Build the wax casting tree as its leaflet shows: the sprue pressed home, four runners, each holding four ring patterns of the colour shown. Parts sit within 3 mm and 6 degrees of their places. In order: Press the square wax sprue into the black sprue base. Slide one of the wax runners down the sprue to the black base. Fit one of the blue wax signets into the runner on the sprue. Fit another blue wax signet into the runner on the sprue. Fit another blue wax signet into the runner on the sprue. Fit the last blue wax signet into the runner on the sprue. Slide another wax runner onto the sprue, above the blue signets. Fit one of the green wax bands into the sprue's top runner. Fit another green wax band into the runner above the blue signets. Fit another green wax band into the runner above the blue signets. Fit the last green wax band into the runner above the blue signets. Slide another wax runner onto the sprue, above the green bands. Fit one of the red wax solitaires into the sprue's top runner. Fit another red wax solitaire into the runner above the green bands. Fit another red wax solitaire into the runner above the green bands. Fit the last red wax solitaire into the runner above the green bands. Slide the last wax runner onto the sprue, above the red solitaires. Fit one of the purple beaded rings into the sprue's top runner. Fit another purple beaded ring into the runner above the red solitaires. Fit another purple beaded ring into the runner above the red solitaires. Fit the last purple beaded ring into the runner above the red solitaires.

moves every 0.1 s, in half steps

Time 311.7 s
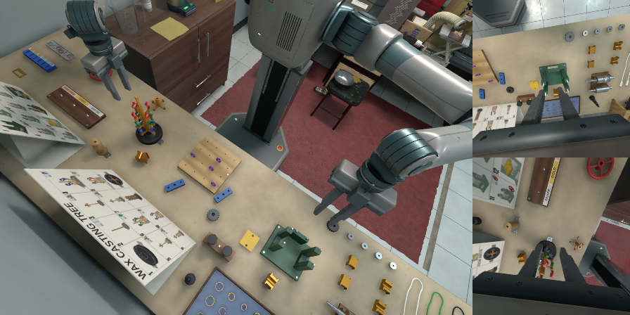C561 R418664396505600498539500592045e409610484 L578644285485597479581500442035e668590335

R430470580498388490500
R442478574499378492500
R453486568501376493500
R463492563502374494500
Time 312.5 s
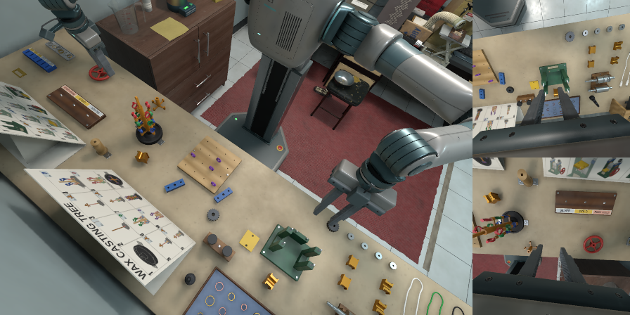C561 R403659415509599510425500566045e408604495 L578644285485597479581500442035e668590335

R479500553504374498500e500476500 Le479500488
R480500548506374500500e500478506
R484500547506374500500
R489500543507374501500
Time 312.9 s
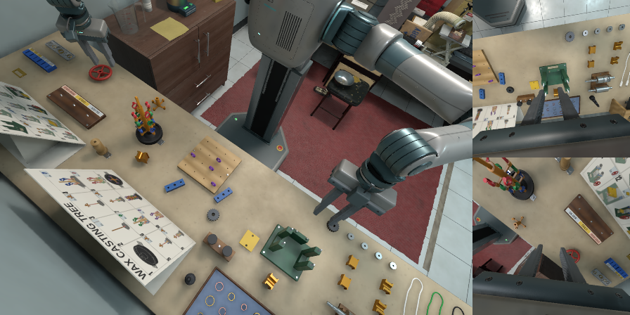C561 R399659423500599516400500503045e408601500 L578644285485597479581500442035e668590335

R498500540506374502500
R508500533507374504500
R522500527506374505500
R544502513506376508500
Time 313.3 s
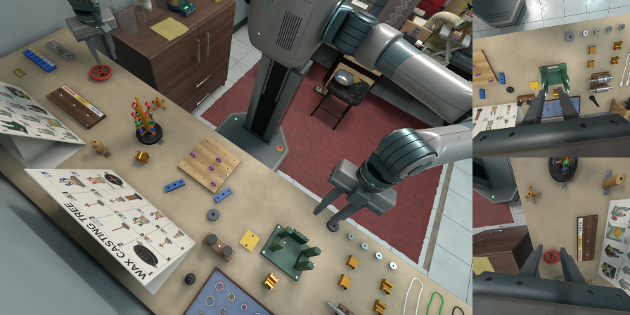C561 R399659429486598515428500431045e408600507 L578644285485597479581500442035e668590335

R571502497506382508500
R600500478507386511500e497500476
R627500461504388514500e495498454
R646500451501388514500e496494434
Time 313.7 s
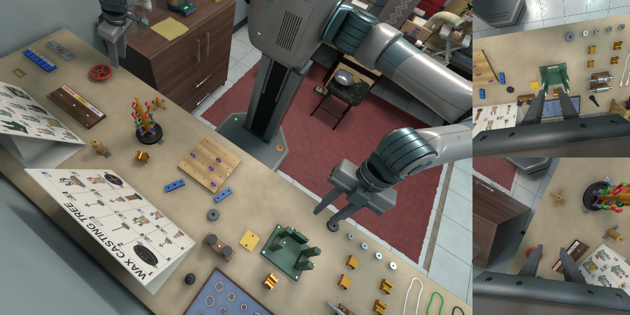C561 R413659427473596504484499401045e408600508 L578644285485597479581500442035e668590335

R657502447500388516500
R650504447497388513500
R631506448495388512500
R590512456494394510500
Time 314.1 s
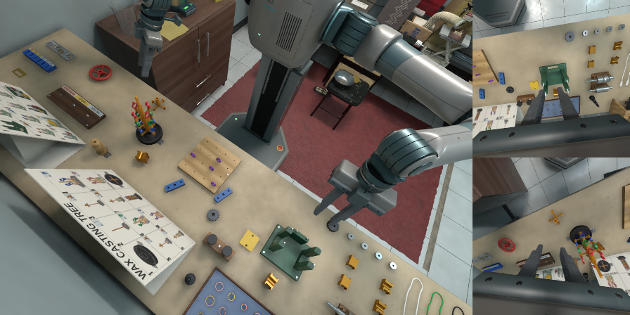C561 R436659418468593484545500411045e408600499 L578644285485597479581500442035e668590335

R537520469492408509500
R495540488491416508500
R476572513489412507500
R476600537488404505500
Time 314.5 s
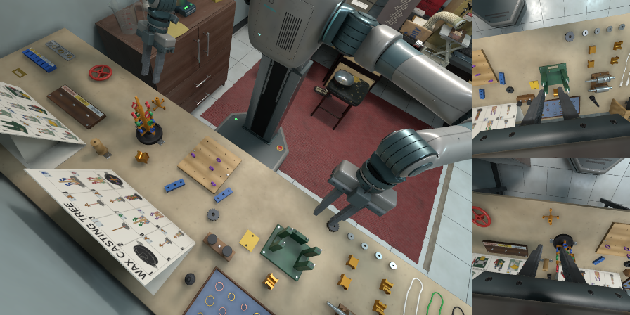C561 R440665414477591466583500444045e409604509 L578644285485597479581500442035e668590335

R489616556486400504500
R501616561485406503500
R507602556485420503500
R505578544489442501500
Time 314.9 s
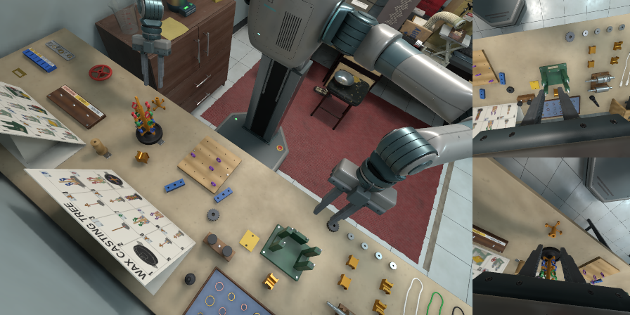C561 R439682422497588453600500493045e416609536 L578644285485597479581500442035e668590335

R504548527492466501500
hold
hold
hold
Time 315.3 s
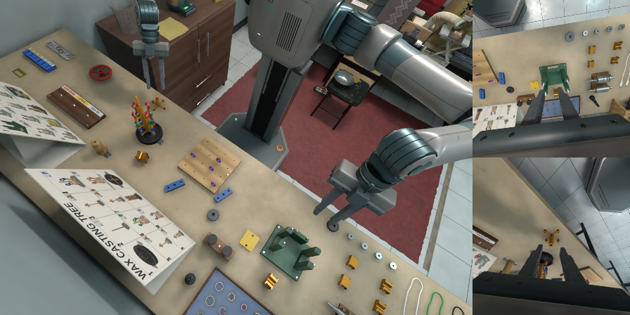C561 R439688425504586450600500508045e418609542 L578644285485597479581500442035e668590334

hold
hold
R500502503
R500504503
R501520496
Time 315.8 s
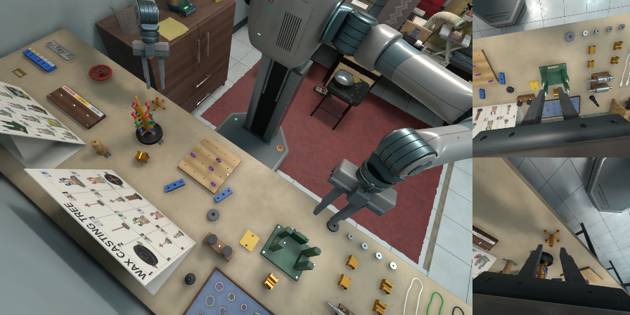C561 R439688425504586450600500508045e418609542 L578644285485597479581500442035e668590334

R500538487
R501552480
R501558477
R504556477
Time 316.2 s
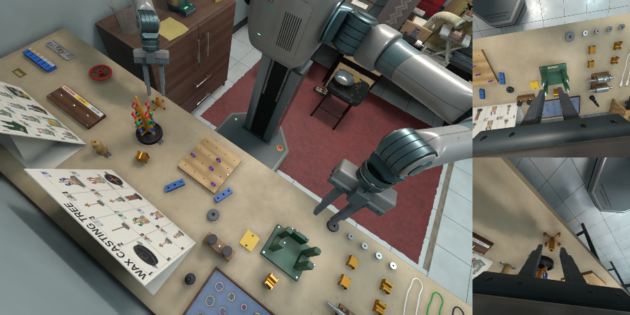C561 R439696422504586450600500508045e417612537 L578644285485597479581500442035e668590334

R504550480
R504536485
hold
hold
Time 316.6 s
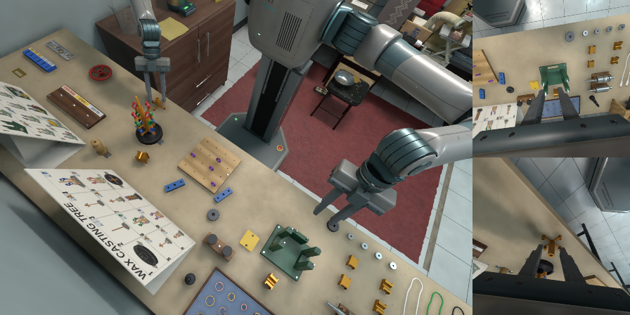C561 R440701419504586450600500508045e415615533 L578644285485597479581500442035e668590334

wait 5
R502502501
hold
hold
R502502501500500500460
R502502501500500500460
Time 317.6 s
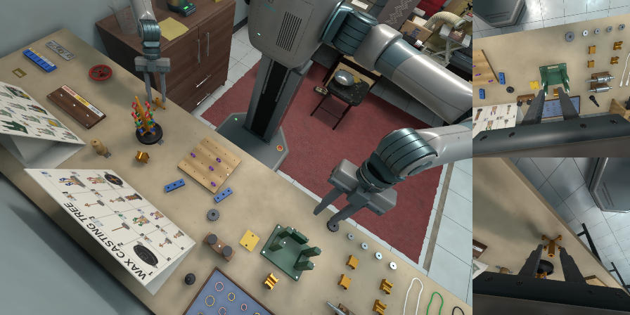C561 R440702419504586450600500508033e415615533 L578644285485597479581500442035e668590334

R502502501500500500467
hold
R502490501e493494478
R503462503
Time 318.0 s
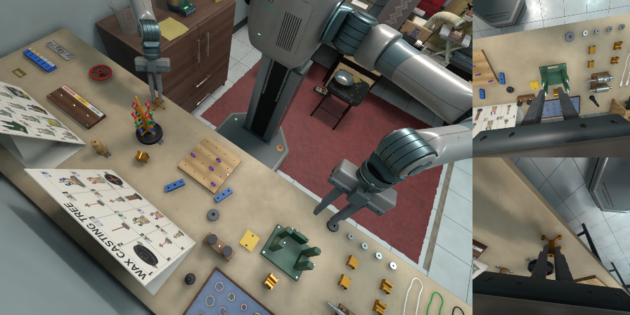C561 R440701419504586450600500508015e415615532 L578644285485597479581500442035e668590334

R503430503
R502400504
R502380501500502500500
R503368497500506500500
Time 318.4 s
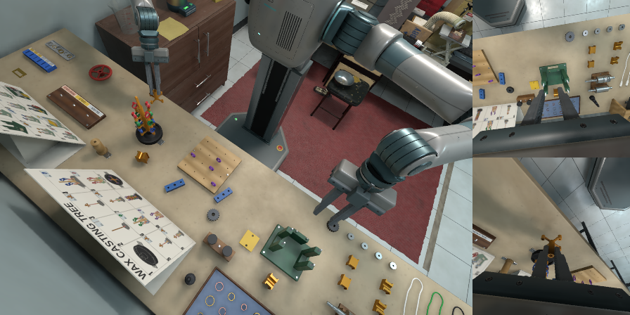C561 R439688419504586450600500508015e416610535 L578644285485597479581500442035e668590334

R502364491500514500500
R500362484501524498500
R499362473500540500500
R497362461500560500500e464462394 Le479502488
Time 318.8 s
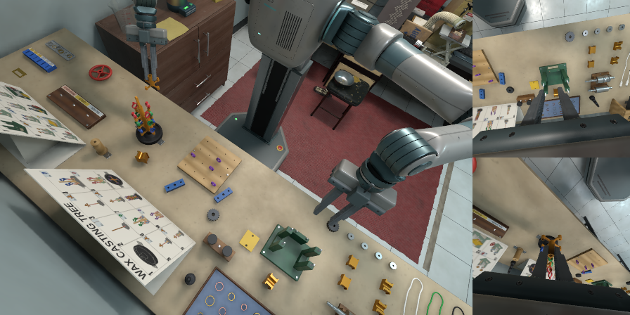C561 R439665417498586450600500496015e415605534 L578644285485597479581500442035e668590334

R494370448500580500500e458458349
R493384437500596500500e458458302
R493400428499606502500e470454267
R493416418499614502500e486446247
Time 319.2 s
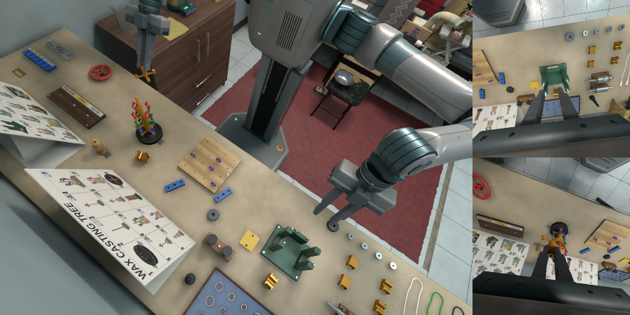C561 R438646408476587457587499451015e409598509 L578644285485597479581500442035e668590334

R494430411499618502500e512432242
R495448404500618503500e539408250
R496468402500614503500e561390276
R495486407499604504500e575384312
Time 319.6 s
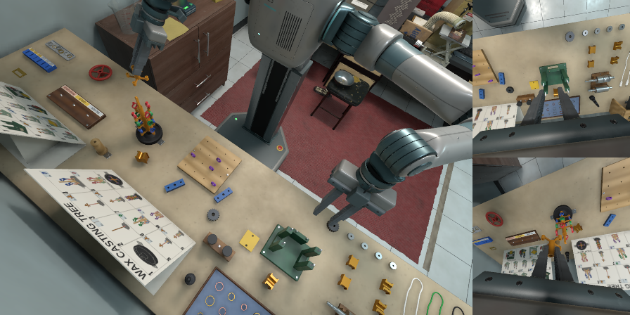C561 R437637393455587481540500408015e412584471 L578644285485597479581500442035e668590334

R495502422499586504500e575402353
R494524448497560503500e559432400
R495534472496534502500e537466437
R495530490497516500500e518490466
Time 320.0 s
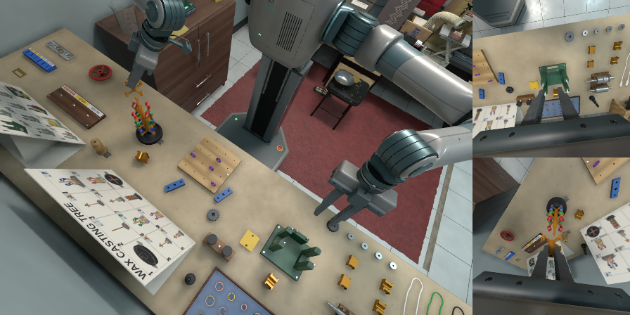C561 R436639382449586500502501400015e422569453 L578644285485597479581500442035e668590335

R497518500
hold
hold
hold
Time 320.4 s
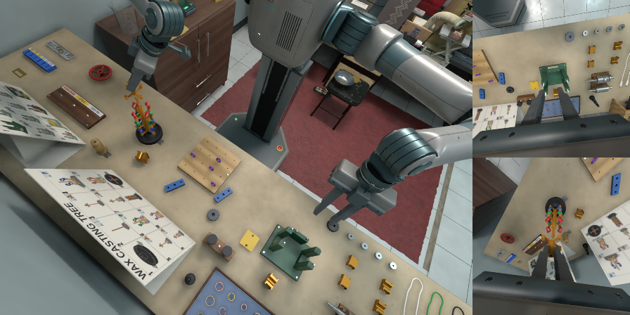C561 R436641381449586501499500400015e423568452 L578644285485597479581500442035e668590335

R504506501500502500500
R507512501500504500500
R506516502
R503518503
